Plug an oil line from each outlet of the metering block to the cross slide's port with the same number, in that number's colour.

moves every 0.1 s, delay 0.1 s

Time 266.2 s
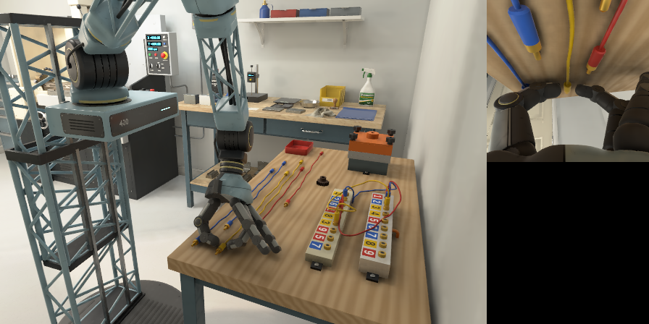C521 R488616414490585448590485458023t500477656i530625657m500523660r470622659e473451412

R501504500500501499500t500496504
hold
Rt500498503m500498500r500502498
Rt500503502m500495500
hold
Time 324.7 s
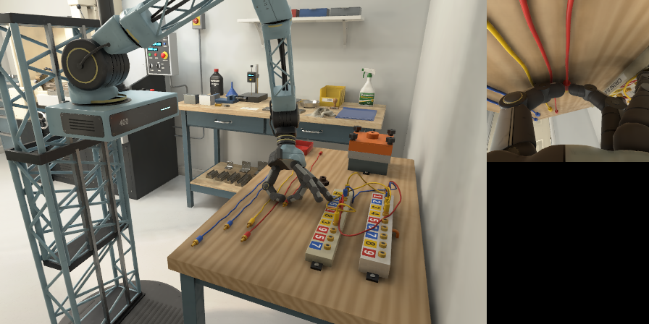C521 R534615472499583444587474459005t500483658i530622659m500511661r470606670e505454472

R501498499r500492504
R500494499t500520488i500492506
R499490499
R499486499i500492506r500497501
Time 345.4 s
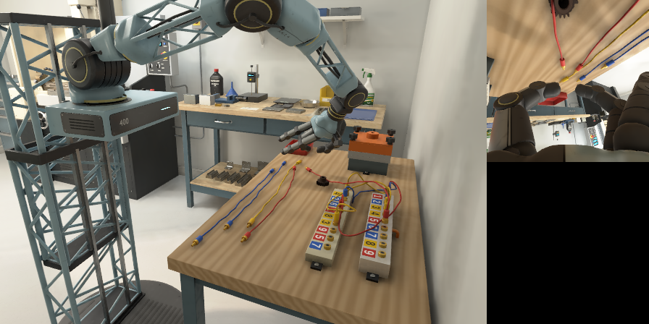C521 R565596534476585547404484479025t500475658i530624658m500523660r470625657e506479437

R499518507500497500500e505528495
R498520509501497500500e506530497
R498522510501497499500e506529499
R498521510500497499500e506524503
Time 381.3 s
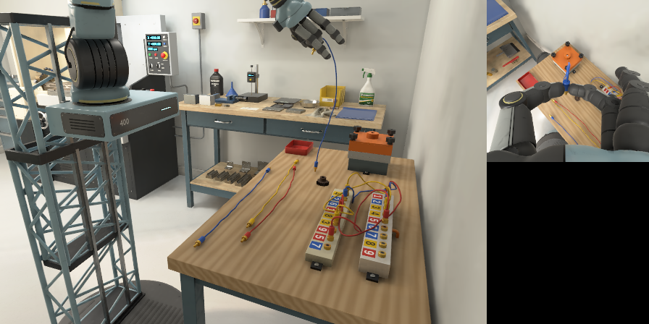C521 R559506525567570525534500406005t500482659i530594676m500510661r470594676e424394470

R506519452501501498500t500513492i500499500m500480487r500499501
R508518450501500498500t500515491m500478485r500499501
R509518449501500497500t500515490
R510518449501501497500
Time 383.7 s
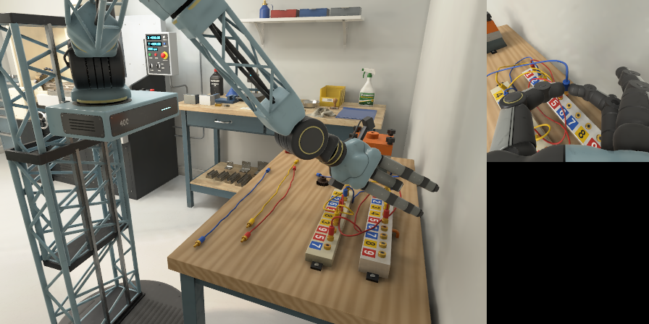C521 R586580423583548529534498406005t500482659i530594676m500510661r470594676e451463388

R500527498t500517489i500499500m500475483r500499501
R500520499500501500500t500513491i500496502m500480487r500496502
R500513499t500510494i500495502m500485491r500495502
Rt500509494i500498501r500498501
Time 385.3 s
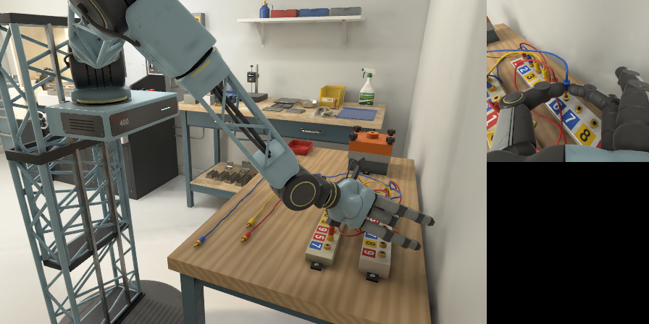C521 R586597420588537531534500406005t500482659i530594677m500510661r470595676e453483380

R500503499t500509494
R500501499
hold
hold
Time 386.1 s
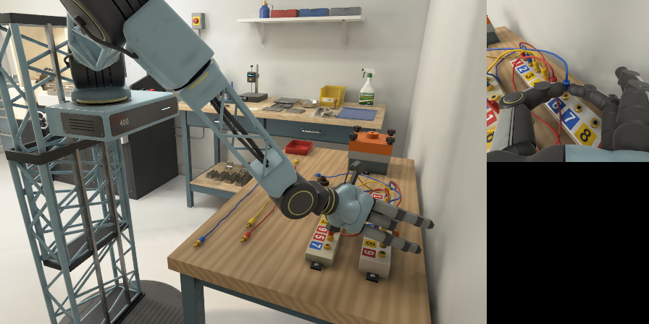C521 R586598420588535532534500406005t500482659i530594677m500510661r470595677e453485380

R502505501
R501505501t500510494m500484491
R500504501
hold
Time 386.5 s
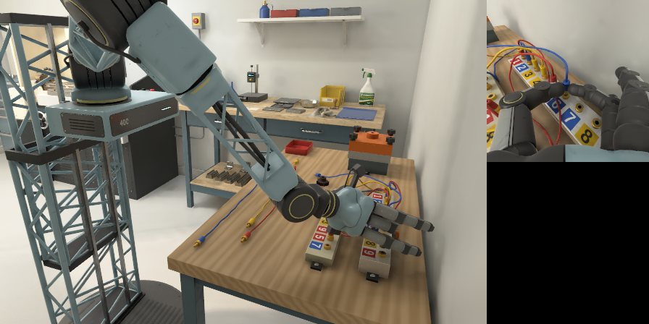C521 R586600420588535532534500406005t500482659i530594677m500510661r470595677e454487380

hold
R499501500t500512493i500501500m500481488
Rt500514492m500479486
Rt500516491m500476484
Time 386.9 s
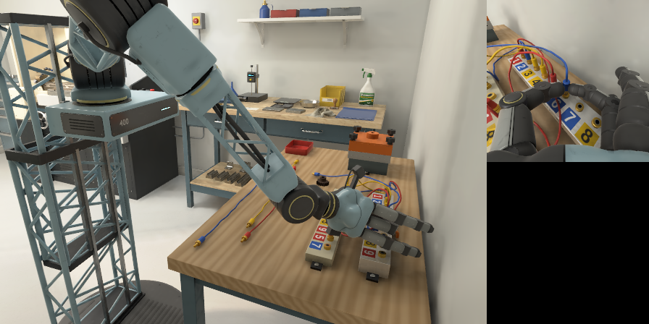C521 R586600420588535532534500406005t500482659i530595677m500510661r470595677e454487380

Rt500517489m500474481
Rt500519488i500500499m500471479
Rt500520487m500470478
hold
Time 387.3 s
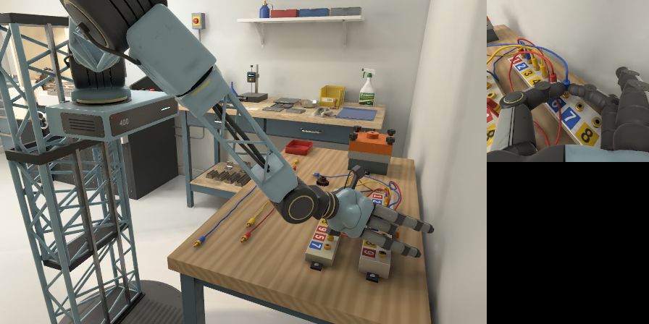C521 R586600420588535532534500406005t500483659i530595677m500511661r470595677e454487380

hold
hold
hold
hold
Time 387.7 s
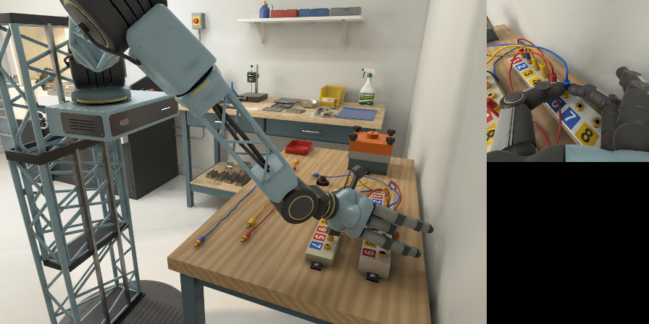C521 R586600420588535532534500406004t500483659i530595676m500511662r470595677e454487380

hold
hold
hold
hold
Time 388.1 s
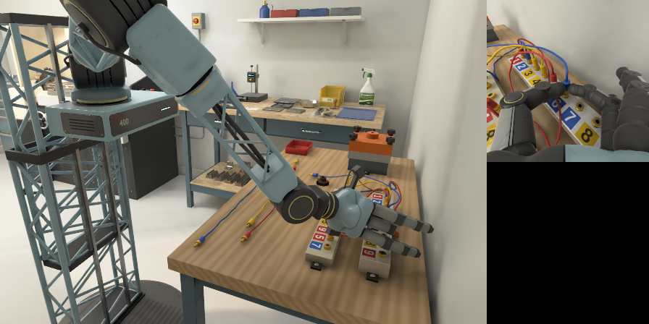C521 R586600420588535532534500406004t500483659i530595676m500511662r470595677e454487380

hold
hold
hold
hold
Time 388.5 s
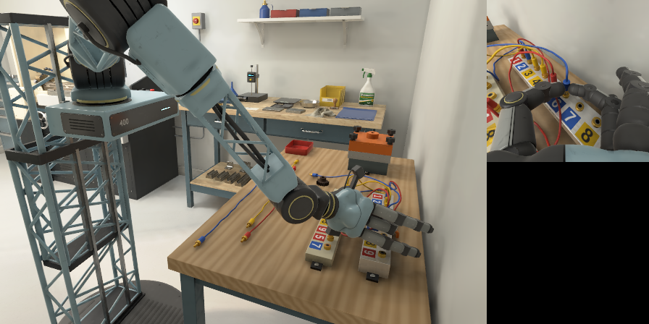C521 R586600420588535532534500406004t500483659i530595676m500511662r470595677e454487380

R500504500
R500507500
R500506500
hold
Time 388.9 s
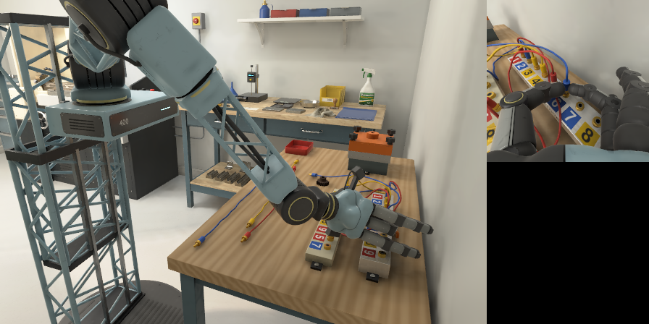C521 R586601420588535532534500406004t500483659i530595676m500511662r470595677e454488380

R500503500
hold
hold
Ri500499501m500469477
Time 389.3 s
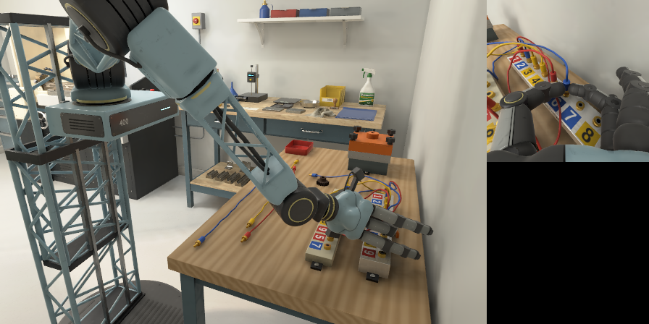C521 R586601420588535532534500406004t500483659i530595676m500511662r470595677e454488380

R500501500499500501500t500517488i500503499m500473480r500503498
R500500500t500508494i500515492m500488490r500515492
Rt500498499i500523486m500504497r500522487
R500498500500501499500t500494500i500521486m500510499r500518489
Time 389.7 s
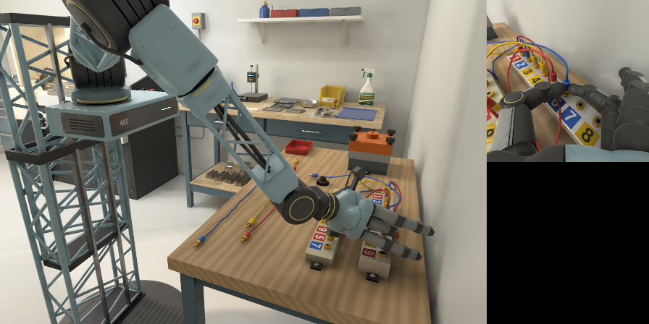C521 R586602420588537532534499406005t500483659i530607670m500511661r470608670e455487380

R502491501500503499500t500493500i500515489m500511499r500514489
R503483502500505500500t500494499i500509493m500508501r500511491e500485504
R504483503500504500500t500496499i500506496m500503500
R504487501t500500499
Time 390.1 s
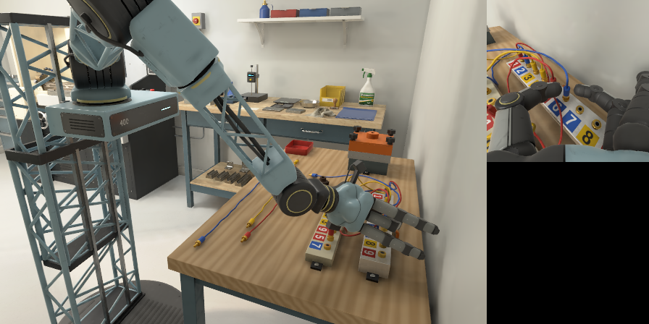C521 R587597421589536527530499404021t500477658i530622659m500521660r470622659e455484381

R503494501t500501500i500501499m500499500
hold
hold
hold
Rt500502500m500499500
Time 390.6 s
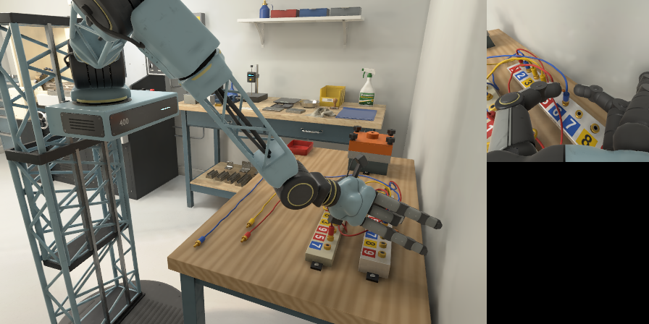C521 R588595421589536527529499404019t500477658i530624657m500520660r470625657e455481382

Rt500505500m500495500
hold
Rt500504500m500495500
Rt500504500m500495500
Rm500495500
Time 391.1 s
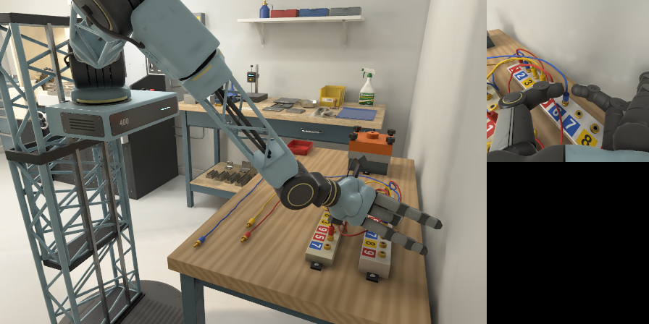C521 R588595421589536527529499404010t500482658i530624657m500515660r470625657e455481382

Rt500504500m500495500
Rt500504500m500495500
Rt500504500m500495500
Rt500504500m500495500
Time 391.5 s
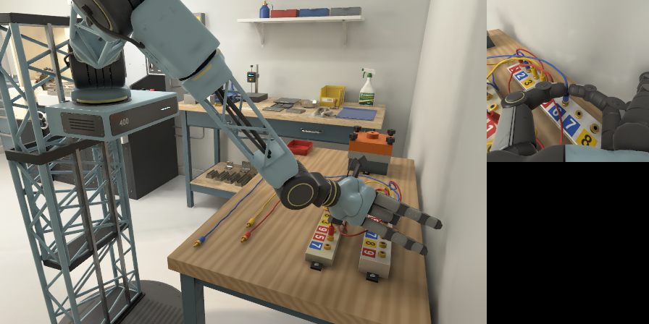C521 R588595421589536527529499404002t500485658i530624657m500510660r470625657e455481382

Rt500505500m500495500
Rt500505499m500494499
Rt500504497i500500501m500493496r500499501
Rt500511492i500495505m500482488r500496503
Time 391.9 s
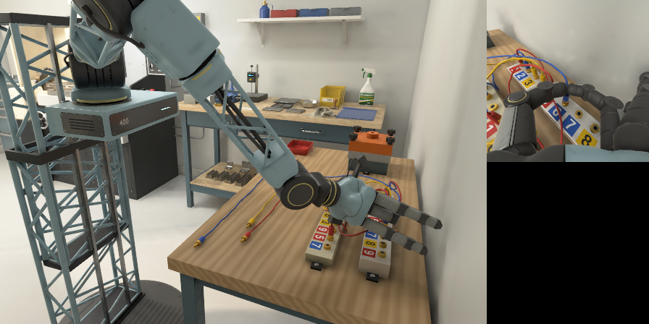C521 R588594421589536527529499404000t500487660i530624657m500508662r470625657e455481382

Rt500517487i500493506m500474480r500493506
Rt500519487i500491508m500471478r500492506
Ri500491507r500492506
R500504500i500492506m500473479r500492506
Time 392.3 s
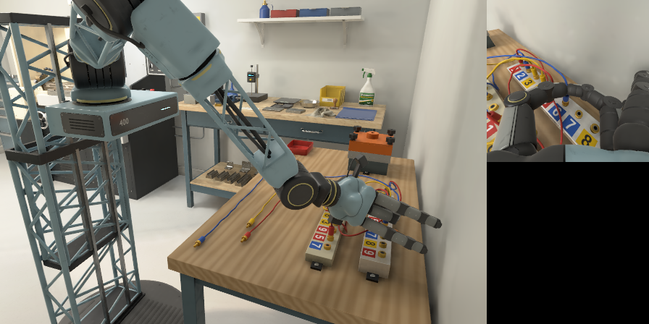C521 R588594421589536527529499404000t500488658i530617664m500506660r470617663e455481382

R500508500t500518487i500492506r500492505
R500510500i500493505r500492505
R500513500r500492505
R500515500i500499501r500492505
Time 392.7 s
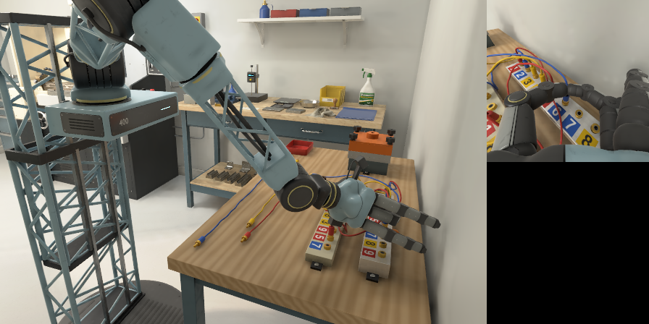C521 R588596421590535527529499404000t500489658i530609669m500506660r470609669e455483382

R499516500500501501500r500492505
R499517499r500492504
R498519499
hold
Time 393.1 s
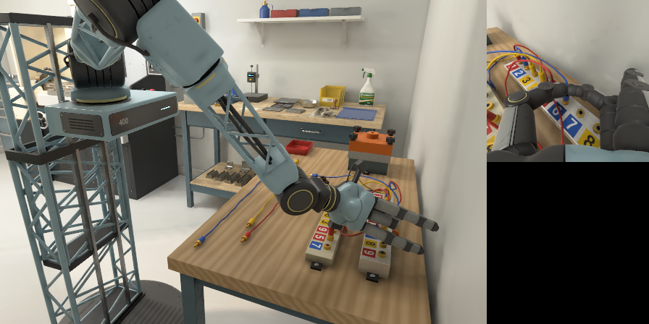C521 R589598421590535526528499404000t500489658i530607671m500506660r470599675e457484382

Rr500497501
hold
hold
hold
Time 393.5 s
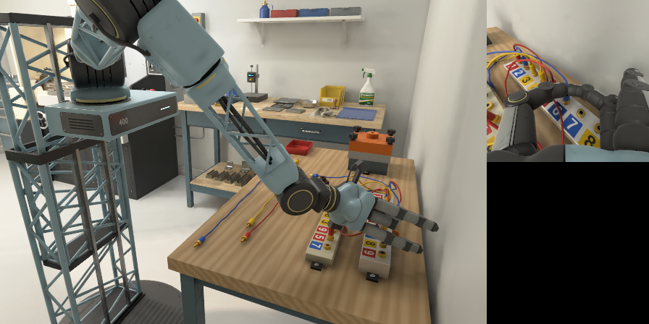C521 R589598421590536526528499404000t500489658i530607671m500506660r470595676e457484382

R498508498t500515490i500503498m500476483r500503499e496507496
R497499498t500504495i500505496m500491492r500514493
R494493496t500492499i500513490m500509499r500522488
R489487495t500487501m500516500r500521487
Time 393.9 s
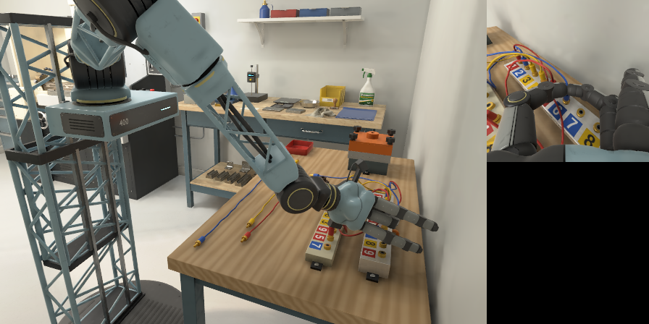C521 R588597421589537526528499404000t500488658i530608670m500506660r470599675e456483382

R486480495t500487501i500512491m500518501r500514490
R484473497500501501500m500512501
R486471502499502504500t500496500m500504501r500505495e489461510
R489470508498503506500i500505496r500505495e496452520
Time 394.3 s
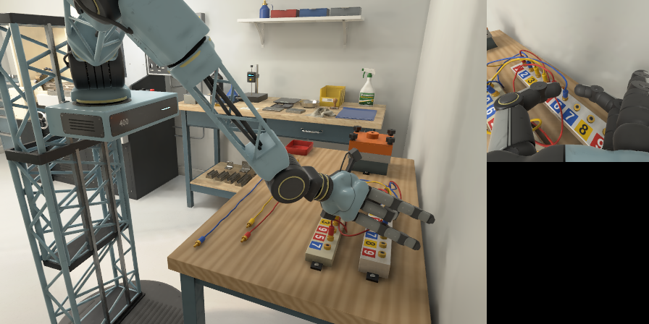C521 R583589419589537525527500404024t500476658i530618663m500523660r470620661e451474382

R491473517497505508500t500501500i500505495e505449529
R493479524496506510500t500501500m500499500e514447540
R494485528497506511500i500504496r500505496e523448550
R496490530497506511500i500503497e527451557
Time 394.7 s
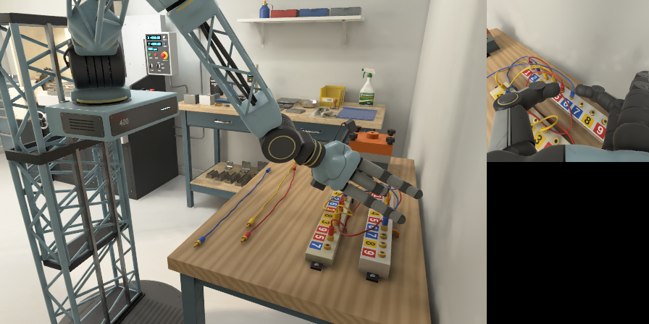C521 R578577427585549516520498402025t500475658i530620661m500523660r470620661e455447400

R496492529497506511500i500503497e526456559
R497495523497505510500r500504496e520467551
R498496516498504507500i500503497r500503497e515477539
R498499513498504506500i500503497e513483533
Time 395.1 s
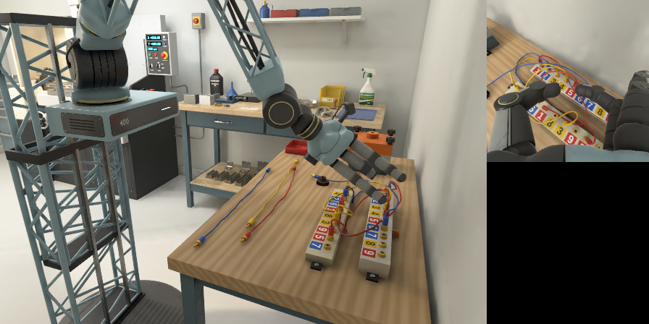C521 R577575437579560509513497401024t500475658i530619662m500523660r470623659e462435416

R499499513498503506500i500506494r500504497e512483535
R499499514499503506500e514483542
R499498513499504506500r500502498e515482549
R499498512498504506500e515483551
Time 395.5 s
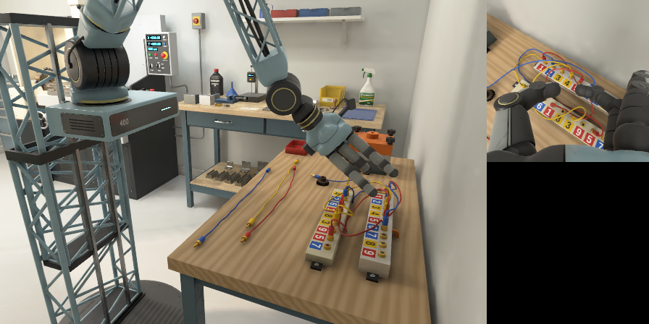C521 R576574442574567504508497400024t500475658i530618662m500523660r470624657e467428431

R499498512498504506500e513485549
R499498513499504506500i500506495e511488547
R499498513499504507500e509490545
R499499512499504507500i500503497e507492542
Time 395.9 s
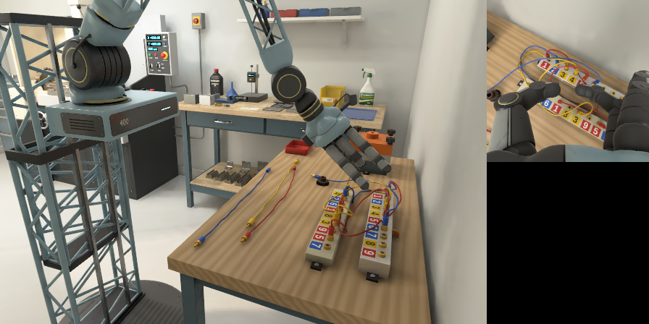C521 R575574448568574499502496400024t500475658i530621661m500523660r470625657e473421455

R499499514499504507500i500503497e506493543
R498499516499505508500e505494543
R498498517499505509500e504495541
R498498518499506510500e504496539
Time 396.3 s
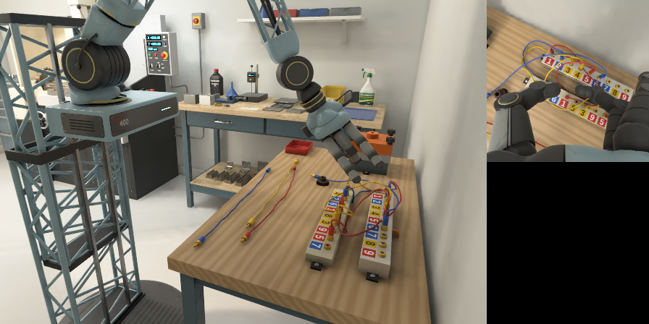C521 R574573454560580495497495400024t500475658i530624657m500523660r470625657e474419468

R498499523499507512500e504498539
R498500528499509514500e504501536
R498500530500510516500e505503526
R498500530500510516500e507505512
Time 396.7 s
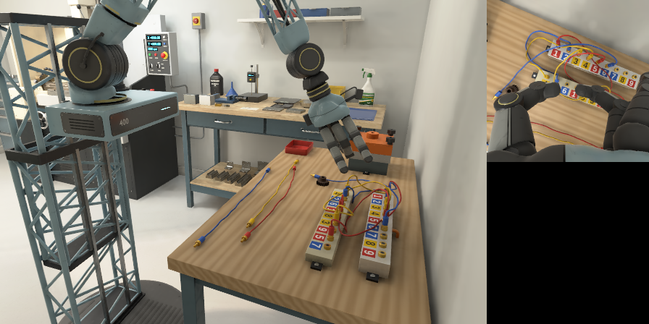C521 R573573464545589489488494401024t500475658i530625657m500523660r470625657e475418483

R498501530501509516500e510508500
R498502529502509516500e513512491
R498504530503510516500e517516485
R498504529504510516500e520519481
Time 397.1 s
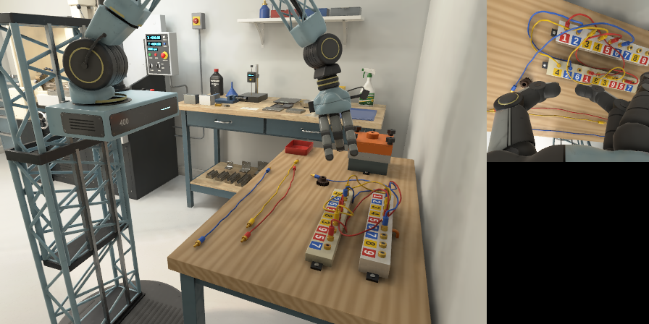C521 R571574478518597485473490404024t500475658i530625657m500523660r470625657e481422484

R498505530504510516500e522522479
R498506530505510515500e524526477
R498508530506510515500e525530476
R498509530506510515500e526534475
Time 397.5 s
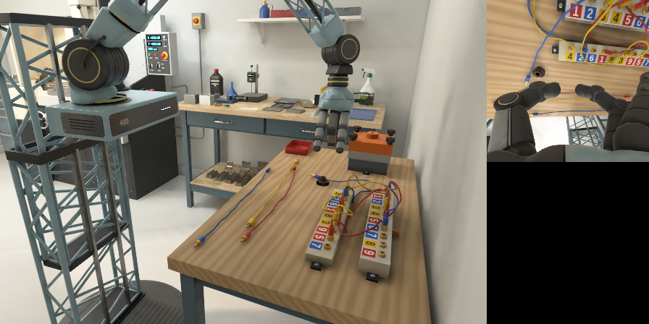C521 R570576491494599490461488409024t500475658i530625657m500523660r470625657e490433476

R497511530506510515500e527538475
R497514530507510514500e527542475
R497517531508510514500e526546475
R497519532508510514500e526550477
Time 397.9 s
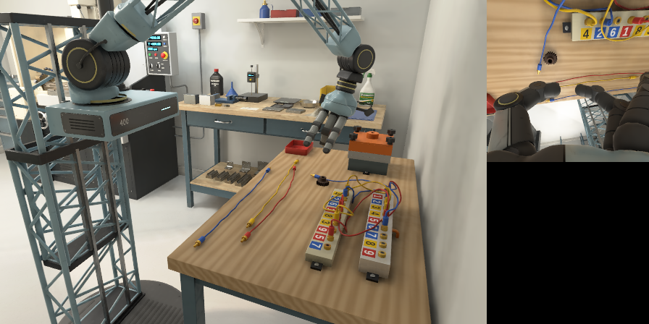C521 R568581505472596500450486415024t500475658i530625657m500523660r470625657e502450467

R497522533508511513500e524548486
R497526533508510512500e521544495
R496526529507508510500e518544492
R497525522506506507500e514544484
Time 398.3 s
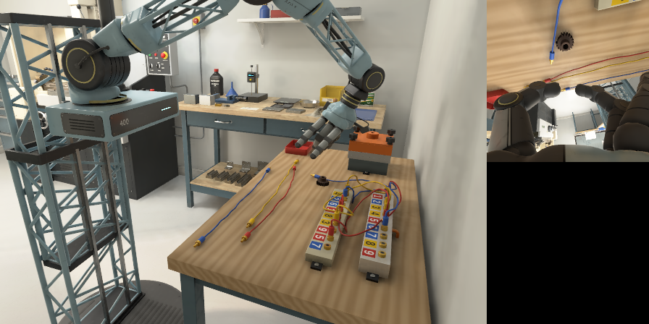C521 R566591519456588515440484421024t500475658i530625657m500523660r470625657e511470463

R498522513504504504500e509538482
R498517508502502502500e506530485
R499510505501501501500e503519489
Re500510491
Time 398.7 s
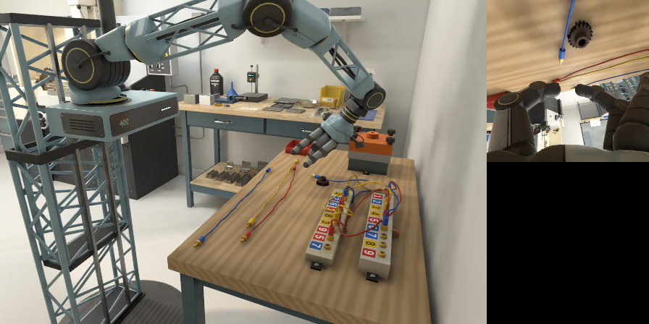C521 R565599525451585522437483424024t500475658i530625657m500523660r470625657e514483457

hold
hold
hold
R500500500
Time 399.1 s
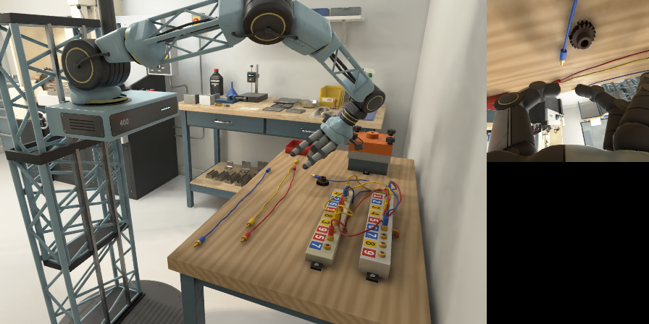C521 R565600525451585522437484424024t500475658i530625657m500523660r470625657e514484456

R500501500500501500500
R501506499500503500500e500509492
R502512497500506500500e499516484
R502517496501509500500e498521478
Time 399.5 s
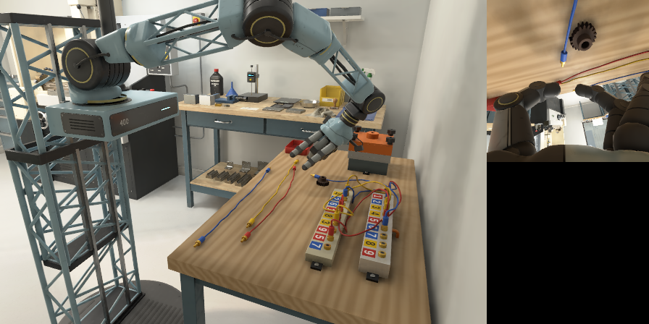C521 R565601525452585524435484426024t500475658i530625657m500523660r470625657e514485454

R502519497501512500500e496522475
R502519497500512499500e496524475
R502518497500511499500e496522478
R501517498e499517489
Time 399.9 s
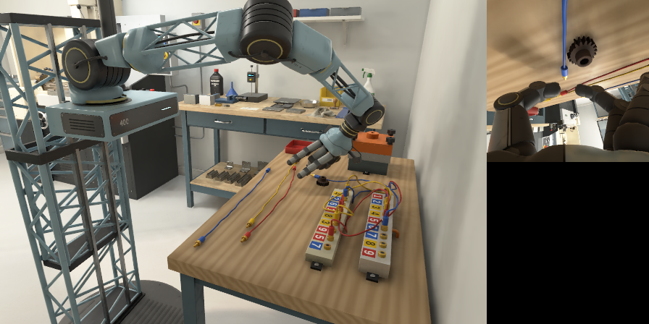C521 R567610523458585532422484439024t500475658i530625657m500523660r470625657e513497443

R500516499500503500500e500512496
R500513500
R500510500
R500507500
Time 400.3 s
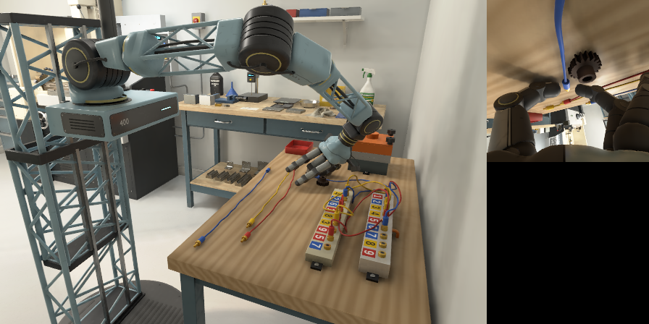C521 R567616523459585534421484441024t500476657i530625657m500523660r470625657e513501442

R499507499t500499501
hold
Rt500497503
Rt500497504
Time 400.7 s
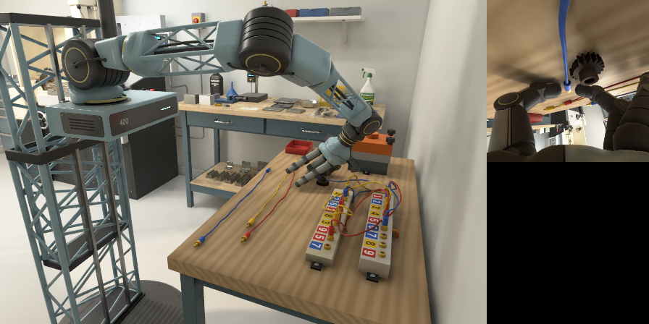C521 R567616524459585534421486441023t500477656i530625657m500523660r470625657e513502442

hold
Rt500498503m500498500
Rt500502503m500495500
Rt500503502m500495500
Rm500495500
Rt500502502m500495500
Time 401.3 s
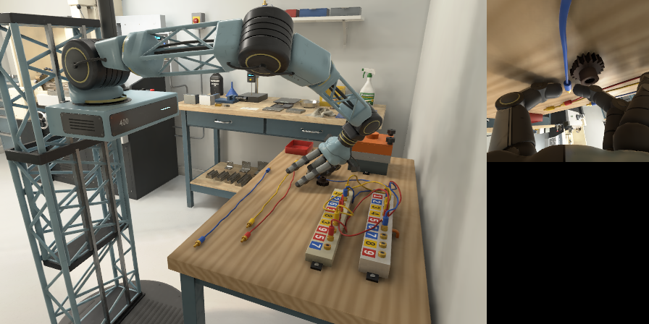C521 R567616523460585534421486441016t500479656i530625657m500518660r470625657e513502442

Rm500495500
Rt500502502m500495500
Rt500502502m500495500
Rt500502502m500495500
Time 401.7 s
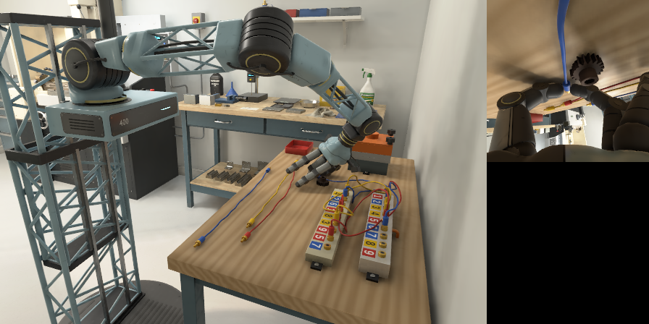C521 R567616523460585534420486441008t500482656i530625657m500513660r470625657e513502442

Rt500498501m500499499
Rt500500501i500497502m500495496r500497502
Rt500502500i500495504m500494496r500495504
Rt500502501i500495505r500495504
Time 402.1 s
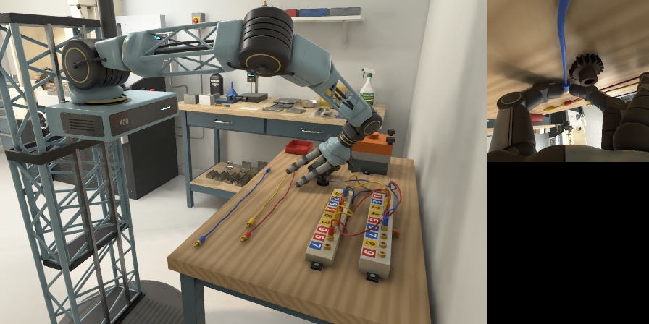C521 R567616523459585534421485441007t500482656i530622659m500512660r470622659e513502442

Rm500494498r500496504
Rt500503500i500495504m500493497r500496504
Ri500498502r500495504
R499504499t500504500i500499501m500492496r500499501
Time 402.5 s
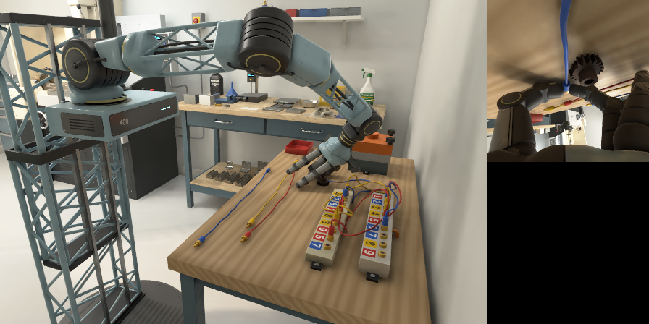C521 R567616523459585534420485441006t500482656i530617663m500511660r470618663e513502442

R499501499i500498502m500491496
R498498499t500505499i500499500m500490495r500499500
R498494499m500489494r500499500
R499489500t500507497i500501499m500489494r500499500
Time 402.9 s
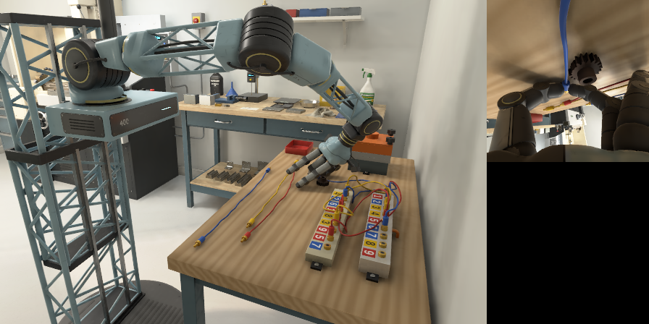C521 R567615523459585533421485441006t500481657i530614666m500510660r470615664e513501441

R500485500t500508496i500502498m500488494r500495504e498498495
R500484500t500509496i500501499r500492505e497503491
R500483499i500499501m500486493r500492505
R500484500i500498501m500486492r500492505
